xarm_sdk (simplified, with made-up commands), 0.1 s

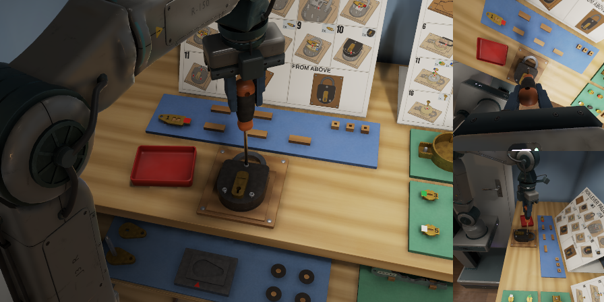R 454 -115 1063, 0 0 -100, 51 -86 0, 31. Camera -93 -257 1584, 63 21 -75, 25 -97 -6
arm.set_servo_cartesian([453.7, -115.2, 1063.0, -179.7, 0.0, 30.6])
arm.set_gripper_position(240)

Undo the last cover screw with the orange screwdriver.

arm.set_servo_cartesian([455.7, -115.6, 1059.9, -179.7, 0.0, 62.1])
arm.set_gripper_position(1)
